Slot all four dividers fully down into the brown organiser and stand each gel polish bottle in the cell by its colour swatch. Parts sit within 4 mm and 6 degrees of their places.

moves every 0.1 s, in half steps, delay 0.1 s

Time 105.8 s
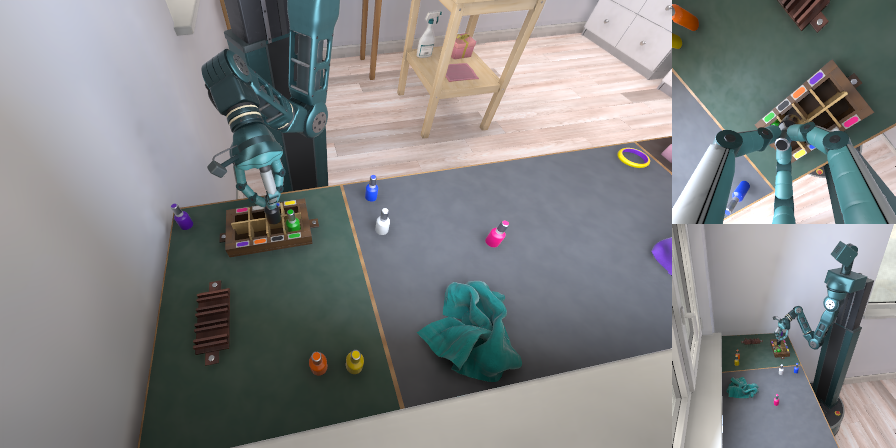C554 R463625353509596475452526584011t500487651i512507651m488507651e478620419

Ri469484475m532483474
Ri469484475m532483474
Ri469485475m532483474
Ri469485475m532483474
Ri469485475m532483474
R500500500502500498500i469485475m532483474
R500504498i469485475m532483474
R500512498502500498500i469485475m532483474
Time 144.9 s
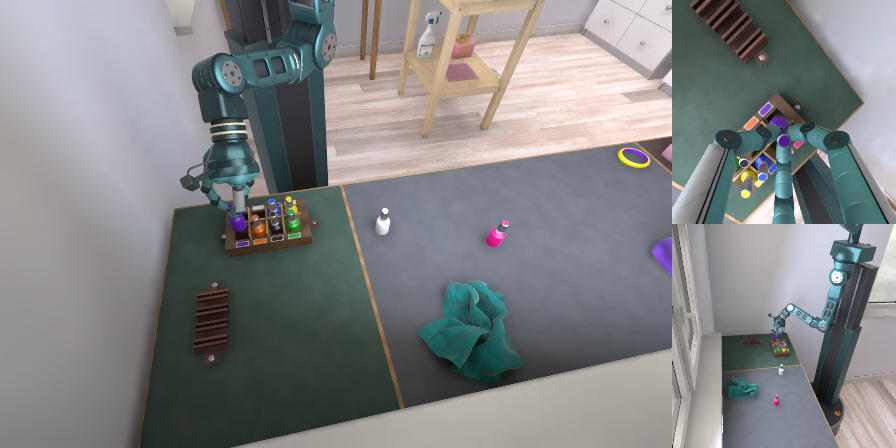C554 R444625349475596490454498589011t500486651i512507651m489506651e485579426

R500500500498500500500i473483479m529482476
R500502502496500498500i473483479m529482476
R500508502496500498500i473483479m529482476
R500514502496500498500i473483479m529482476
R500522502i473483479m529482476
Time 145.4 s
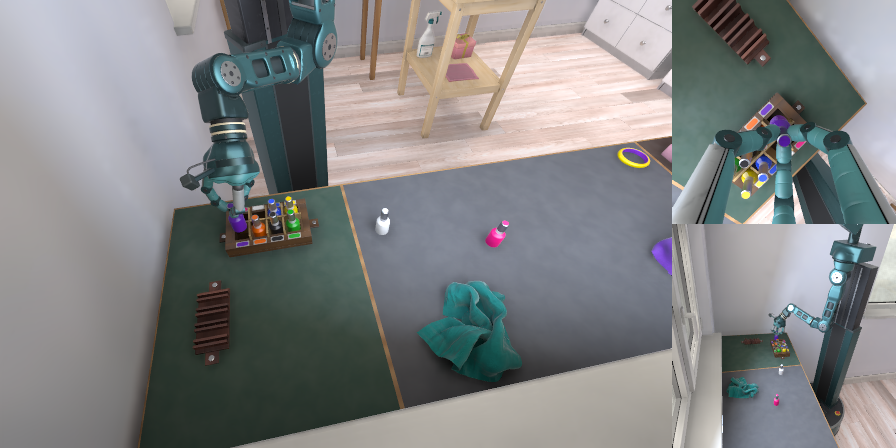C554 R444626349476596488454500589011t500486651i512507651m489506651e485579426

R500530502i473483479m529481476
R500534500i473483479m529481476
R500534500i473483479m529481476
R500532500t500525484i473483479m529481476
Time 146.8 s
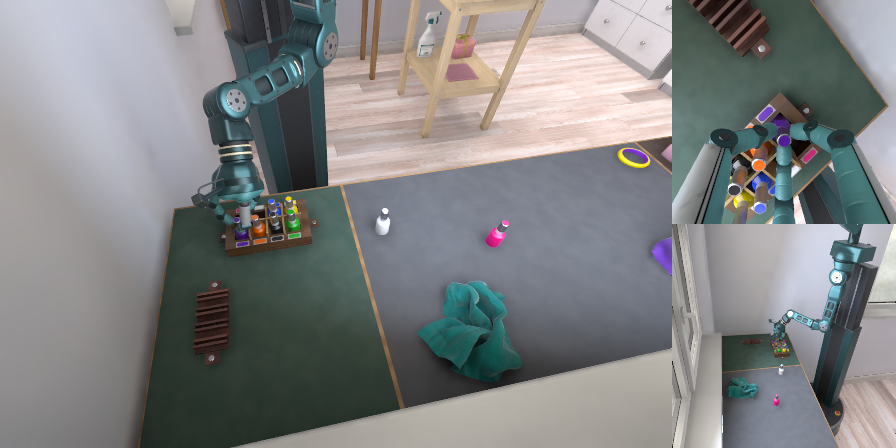C554 R444638349477596487454501589019t500481651i515509651m486508652e486579427

R500492500t500499501i502501501
R500484500t500499501i502501501
R504466500t500499501m499501501
R508454500500498500500t500496501i504502501m496502501
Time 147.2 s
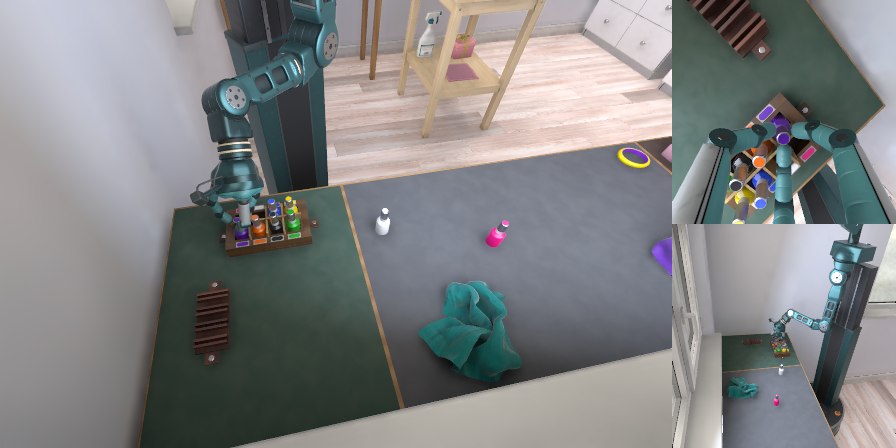C554 R444636349477596487454501589023t500480652i517510652m483510652e486579427

R522460501502494500500t500496500
R540476503504492498500m497502500
R564492506504488496500i502501500
R582500507506482494500
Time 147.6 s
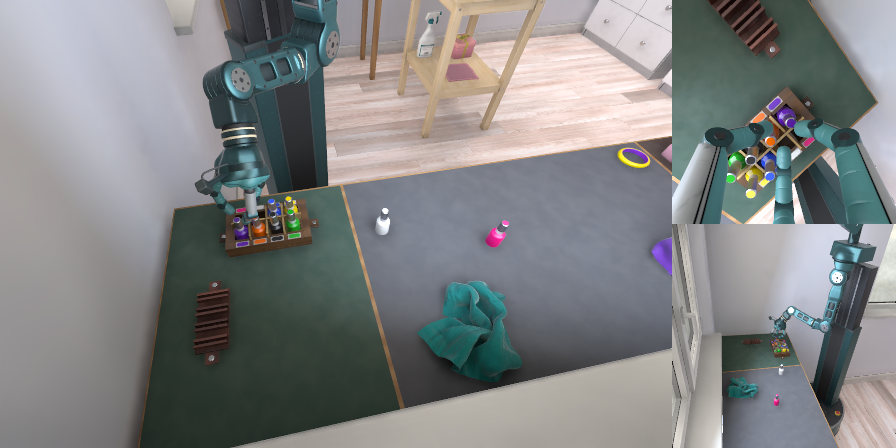C554 R450629349478597487450500587031t500476652i520512652m480512653e486580428

R598504508506478492500
R606504510508478492500
R612504510508476492500
R612506510508476490500
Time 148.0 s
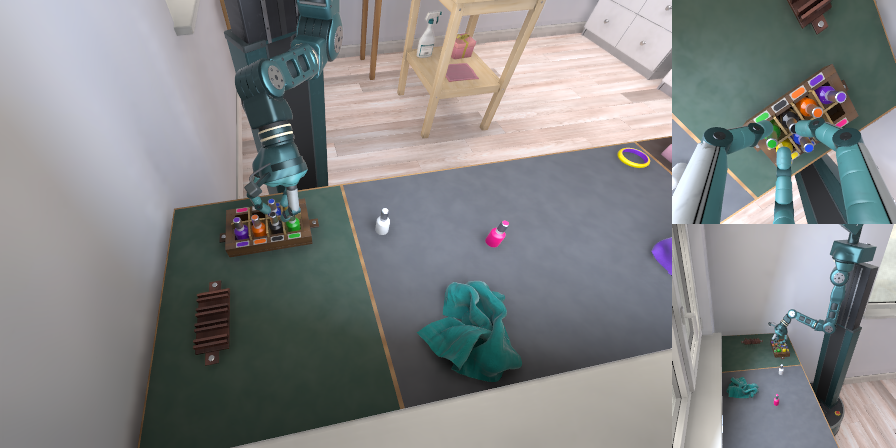C554 R470629351484598489438498578032t500476652i521512652m479512653e489580433

R614506508508476490500
R614506508508476490500
R612504510508476490500
R612504510508476490500
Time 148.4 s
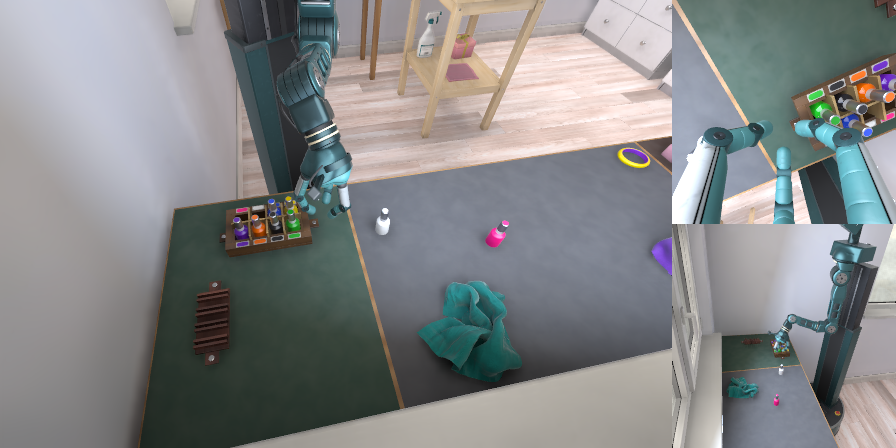C554 R494631353491599493425497566032t500476652i521512652m479512653e488579435

R610504508508478490500
R604506506506480492500
R588504505506482492500
R572504505504484492500
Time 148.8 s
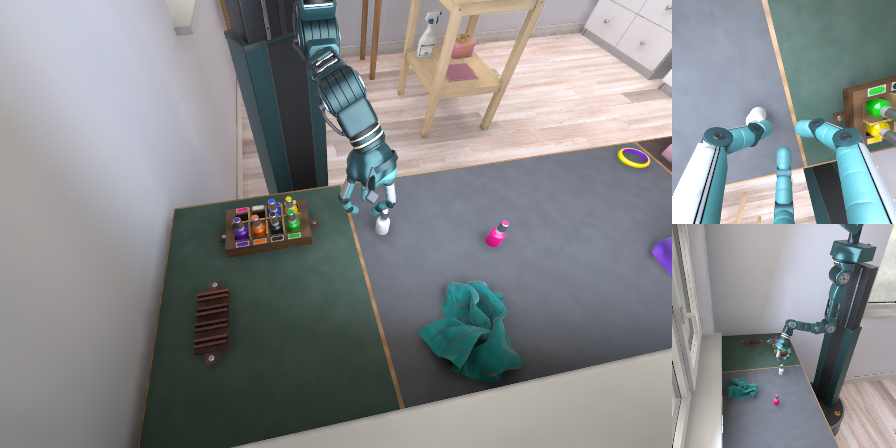C554 R516632355496600497416498554032t500476652i521512652m479512653e488580431

R548502504504490494500
R528500503502494496500
R512500500
hold
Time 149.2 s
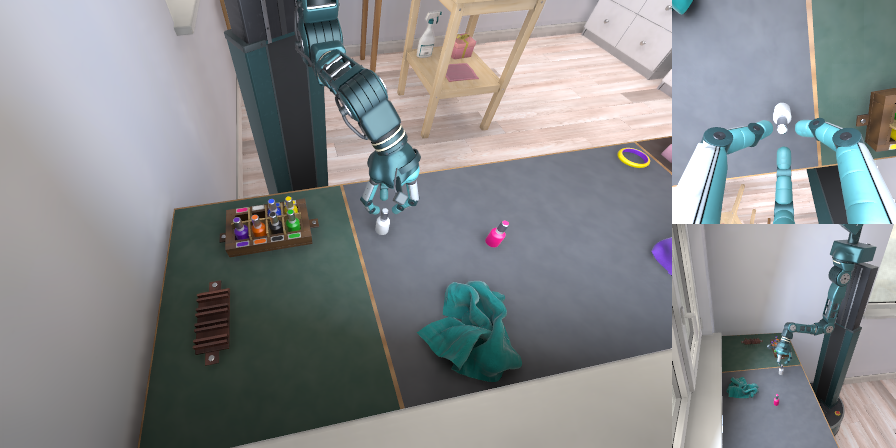C554 R525632356499600500412500548032t500476652i521512652m479512653e489580427

hold
hold
R500500500
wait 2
R500504500
R500512500t500502500i498499500m503499500
R500524500t500504500i496498500m504497500
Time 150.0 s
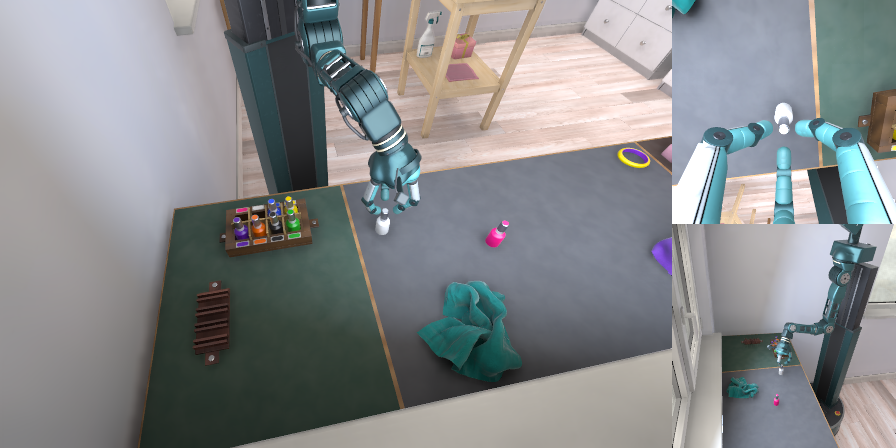C554 R525632356500600500412500548032t500476652i521512652m479512653e489579427

R500534500t500504500
R500532500t500504500i496498500m505497500
R500520500t500504500i496498500m505497500
R500508500t500504500i496498500m505497500
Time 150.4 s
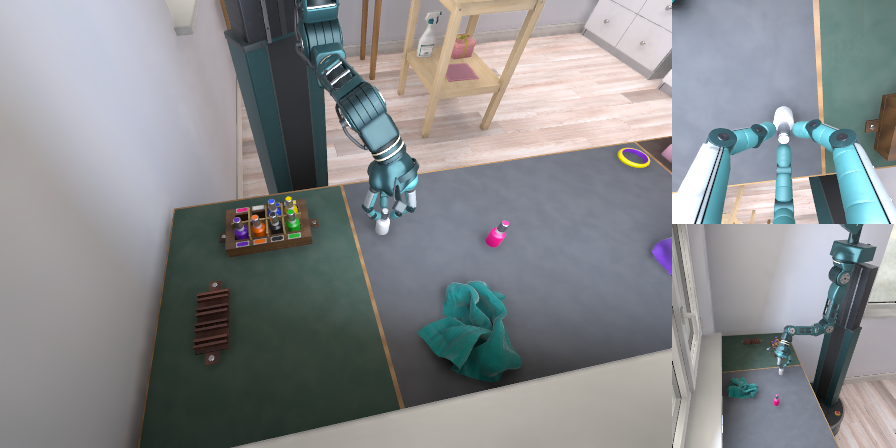C554 R525638356500600500412500548023t500480652i518510652m483510653e489580427

Rt500504500i496498500m505497500
Rt500504500i496498500m505497500
Rt500500501i496497500m503498500
Rt500509495i488493493m513493492
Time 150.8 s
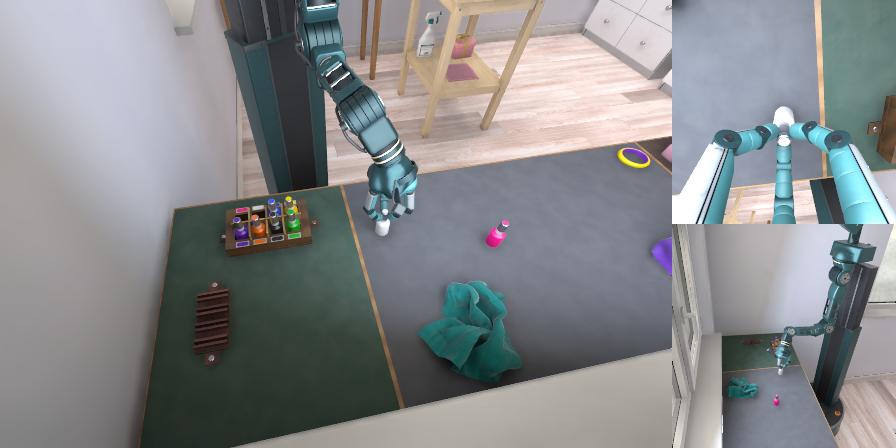C554 R525639356500600500412500548014t500484653i514508653m488507653e489580427

Rt500519489i476486483m524486482
Rt500527482i468482473m533481471
R500494500t500525484m531482473
R500484500i470482475
